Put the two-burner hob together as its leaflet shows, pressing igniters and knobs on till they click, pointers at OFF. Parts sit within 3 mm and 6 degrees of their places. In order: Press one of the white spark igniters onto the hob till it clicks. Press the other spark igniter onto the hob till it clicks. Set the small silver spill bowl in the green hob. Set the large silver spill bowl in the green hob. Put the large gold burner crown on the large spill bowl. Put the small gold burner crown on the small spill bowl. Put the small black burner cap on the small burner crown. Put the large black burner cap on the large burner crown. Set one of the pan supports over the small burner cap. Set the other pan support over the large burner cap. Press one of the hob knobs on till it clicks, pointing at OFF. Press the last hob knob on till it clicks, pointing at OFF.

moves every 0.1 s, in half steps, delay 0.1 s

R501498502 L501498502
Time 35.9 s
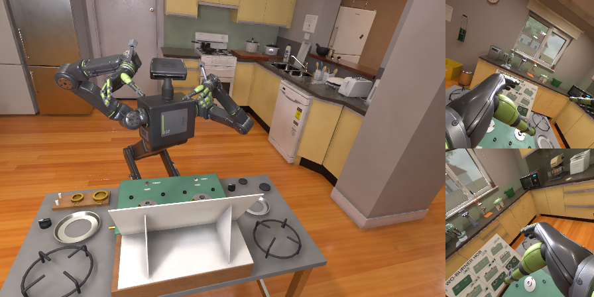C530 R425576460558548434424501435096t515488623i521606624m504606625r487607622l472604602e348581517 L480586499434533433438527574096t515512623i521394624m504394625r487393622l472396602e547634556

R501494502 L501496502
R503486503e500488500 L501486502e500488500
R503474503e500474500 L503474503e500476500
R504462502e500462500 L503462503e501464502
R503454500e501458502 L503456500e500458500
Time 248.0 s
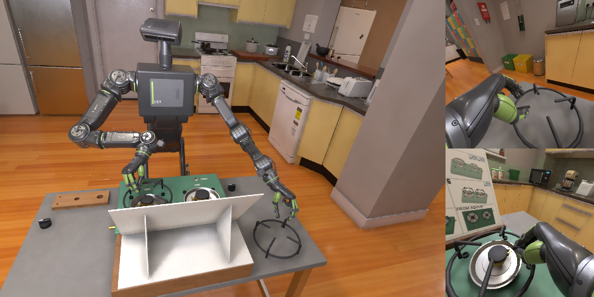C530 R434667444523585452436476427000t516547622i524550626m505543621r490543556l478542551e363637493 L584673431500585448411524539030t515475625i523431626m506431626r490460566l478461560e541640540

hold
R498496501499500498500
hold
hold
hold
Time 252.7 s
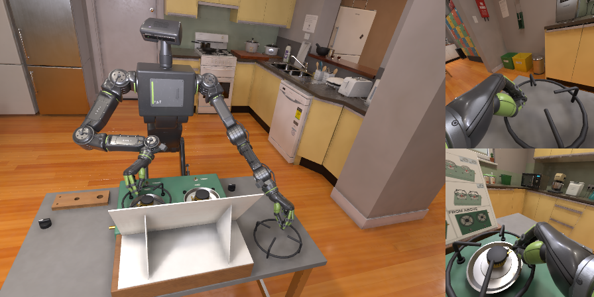C530 R434669443519580444430471435000t516546623i524550626m505542621r490543556l478542551e367640494 L584685428501585448411524539000t516454622i524449625m506452622r490457557l478458551e536638534

R500504503
R498508501
R497508503
hold
R497500503
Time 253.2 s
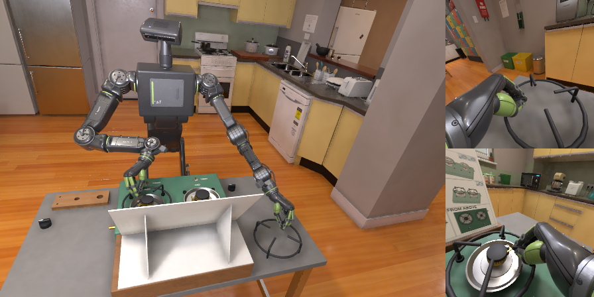C530 R434671443519580443430471435000t516546623i524550626m505542621r490543556l478542551e367641495 L584685428501585448411524539000t516454622i524449625m506452622r490457557l478458551e536638534

hold
R497500503500500497500
hold
hold
hold
R498502501499500498500t502521490i495486494m499494496
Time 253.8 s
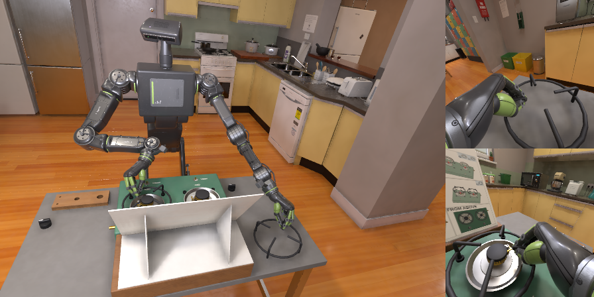C530 R434671443519581444430471435000t516546623i524550626m505542621r490543556l478542551e367641495 L584685428501585448411524539000t516454622i524449625m506452622r490457557l478458551e536638534

Rt500504498i499498499m500499499
Rt500498500i501501500m500502500
Rt500497499i501502499m500504500
Rt499492500i501510500m500510501r500499502l500499501
Rt499484501i500515500m501520503r500500504l501498503
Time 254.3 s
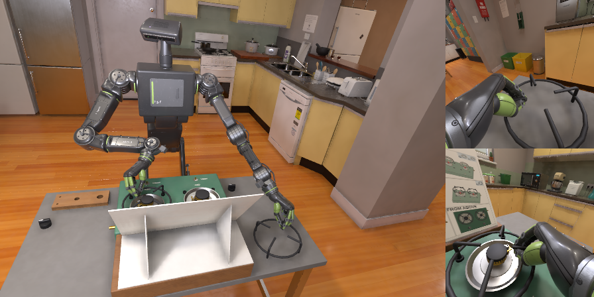C530 R434671443519581444430471435000t517544622i524554626m505544621r490543556l478541551e367641495 L584685428501585448411524539000t516454622i524449625m506452622r490457557l478458551e536638534

Rt498484502i500511500r500499506l501498505
Rm500513503r500499505l500500504
R498500501500500500500r500497508l500500502
Rt500498501m500503501r500498508l500500502
Rr500499507
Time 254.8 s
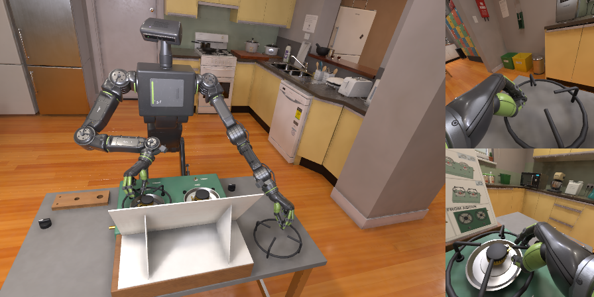C530 R434671444519581444430471435024t515528624i524567626m506566625r490540565l478540556e367641495 L584685428501585448411524539000t516454622i524449625m506452622r490457557l478458551e536638534

Rr500500505l500500502
R496496501r500501504l500500502
R494482505r500501504
R492464512t500494500i500506500m500506500r500500502e494486490 Lt505468480i494521489r499499499l500500499
R491448521r500500496e494482487
R484442519m500505500r500500495e488480489
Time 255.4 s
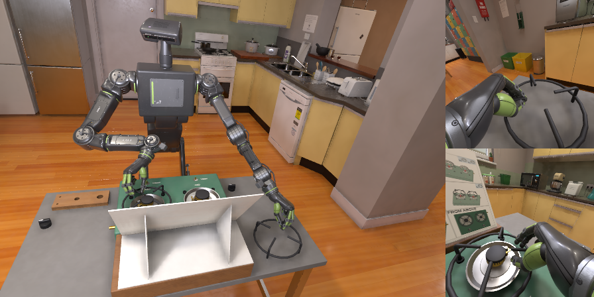C530 R433668445519581444430471435028t515525625i524568626m506568625r490540572l478539559e366640494 L584685427500585448411524539000t516454622i524449625m506452622r490457556l478458551e536638534

R467440510r500501496
R446446498r500500498
R427468494r500500499
R425484492
R441488495e443474514
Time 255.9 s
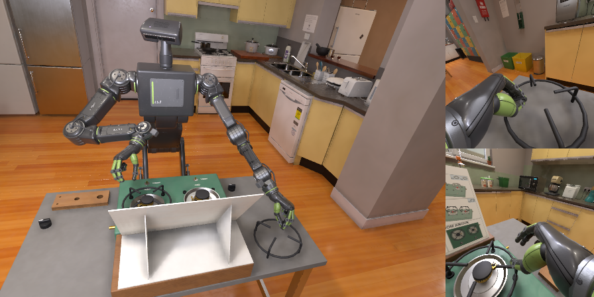C530 R423654446519581444430471435037t515521625i524573626m506573625r490540566l478539559e356634494 L584685428500585448411524539000t516454622i523449625m506452622r489456556l478458551e536638534

R465488498
R484492500
hold
hold
hold
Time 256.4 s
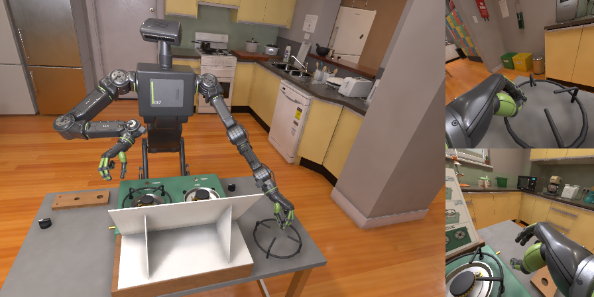C530 R414653445519581444430471435037t515521625i524573626m506573625r490540566l478539559e347630496 L584685428501585448411524539000t516454622i523449625m506452622r489456556l478458551e536639534

Rt500499500i499501500
Rt500494501i499508501m499492496
Rt500483501i496519501m499478482
Rt500474499i495527499m500472462
Rt500475498i494523497m500483462
Rt500484498i495513497m501494472
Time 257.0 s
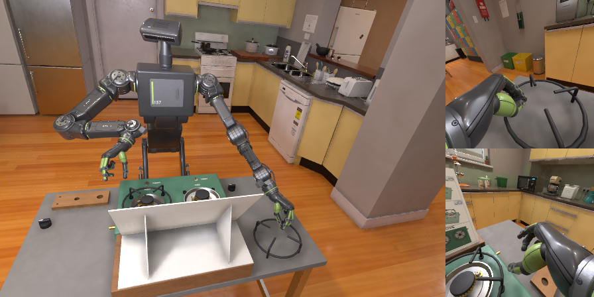C530 R414653445519581444430471435052t515504626i520593627m505550604r490540566l478539559e347630496 L584685428501585448411524539000t516454622i523449625m506452622r489456556l478458551e536639534

Rt500493498
Rm500499494 Lt505469480m498511493
Lt504470479i495520489m497510493
R493500501t500511501i499491501 L500488503t505469480m498511493
R478508495502506499500t500513502i499488501 L498472504t504469481
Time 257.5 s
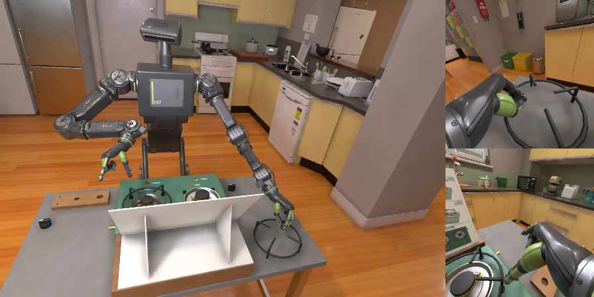C530 R414653445519581444430471435071t515488623i516604624m506544575r490540566l478539559e347630496 L584685428501585448411524539000t517455622i523449625m508453622r489456556l478458550e536639534

R460518490503512495500t500512501i500489500 L495456512t504469481i496518490
R439530484505516493500t500507501i500494499 L482452534t504468482i495520490m498511494e526518546
R424538478505520490500i500492499 L470454557498498501500i495519491e530528569
R417540476507524489500i500496500 L457458576
R413542474507526489500t500502498i500496500 L453458584t505467481m499511493
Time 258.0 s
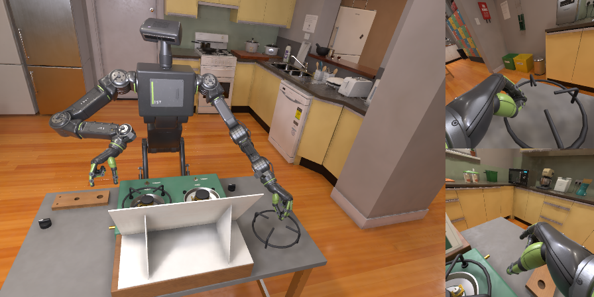C530 R402659441516582444421477443046t515504626i515588626m506543575r490540566l478539559e340629502 L581676434501585448411524538000t516455622i524450625m506454622r489456556l478458550e541643544

R413542474508524491500t500507499i500497500e467484523 L451460588498498501500i493520489
R414542473508524491500t500499500e471484519 L450460587
R414542473505524490500t501509500i501487499m501500498r500500498l501500499e477488517 L449462585498498501500
R414542473505524490500t500501500i500498500m501500500r500500499l501500500e482490515 L445462581
R413542471507524489500t501515499i501489499m500500498r500500498l500500499 L434464571498498501500
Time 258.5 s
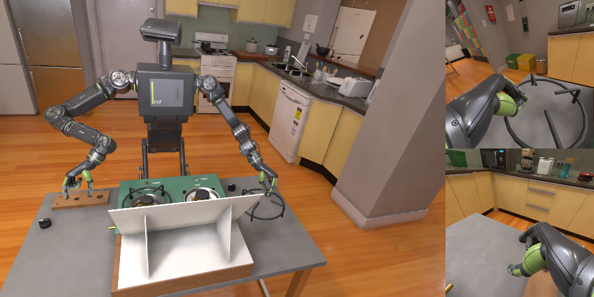C530 R378672433512584447408488462039t515508625i515579625m506543574r490540566l479539559e331625508 L567665457502585447410525537000t516454622i524449625m505456621r489456556l478458550e546649567

R416540474508524491500t500500499i500507500m500500501r500500501l500500501 L422468556e492512528
R420538476506524492500t500498500 L406476535501498502500e477520501
R432534479505520493500m500500501 L398482513501498502500e462526474
R450524484503514495500 L395488494498498501500e451528455
R469514492502508496500 L395494481498498501500e444528446
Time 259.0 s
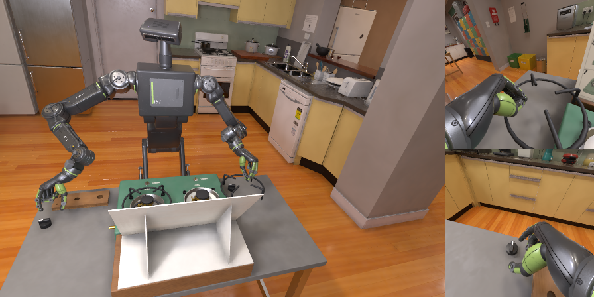C530 R356683426507586450402498482036t515512624i515582625m506543574r490540566l479539560e329624511 L545659469503585447410525535000t516454622i524449625m505456621r489456556l478458550e541654572

R486502499502504499500 L396494476498498501500e438524439
L398494476e437520441
L400496477498498501500e434516443
L408500484e438512455
L426508497e452510478
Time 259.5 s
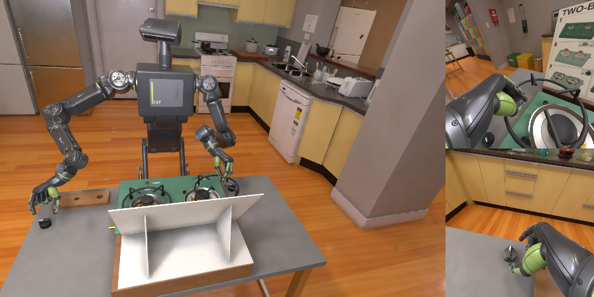C530 R352685425507587451401500486037t515511625i515583625m506543574r490540566l479539560e329624511 L517658463504585447409524533000t516454622i524449625m505456621r489456556l478458550e525660556

L451516507t506469481i493521489
L478526508
L495526504
L501514504
hold
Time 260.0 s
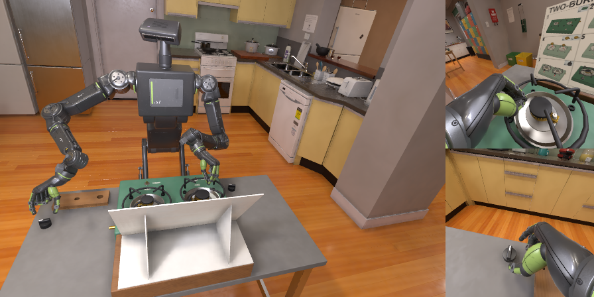C530 R352685425507587451401500486037t515511625i515583625m506543574r490540566l479539560e329624511 L505664463504585447409524533000t516454622i524449625m505456621r489456556l478458550e517663555

hold
L501496502
hold
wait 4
L503498503
R504496502 L503500503
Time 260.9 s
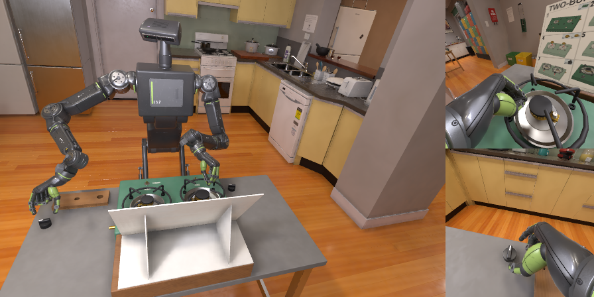C530 R352685425507587451401500486037t515511625i515583625m506543574r490540566l479539560e329624511 L506665463504585447409524533000t516454622i524449625m505456620r489456556l478458550e517663556

L503500503i493522488
hold
hold
R500498503 L503502503500498506500
R501500502 L504506502501498510500
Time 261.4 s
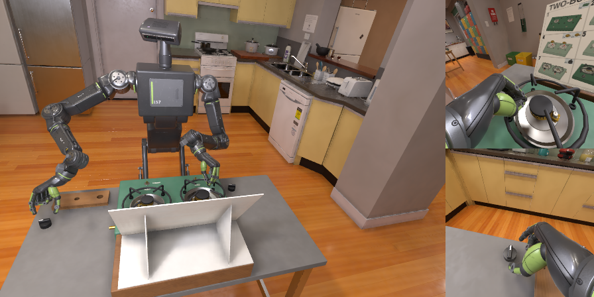C530 R352685425507587451401500486037t515511625i515583625m506543574r490540566l479539560e329624511 L506665463504585447409524533000t516454622i524449625m505456620r489456556l478458550e517663556

R500512494499504498500 L503508500502498509500
R501526489499506498500t500502500i500499500 L503508503502498506500
R501530486500506500500t500509499i500493500m500500499r500500499l500500499 L503506503
R501528486t500503500i500497500m500501500r499500500l500499500 L501500502498500501500
R501524489t500510499i500491499m500500499r500500499l500500499
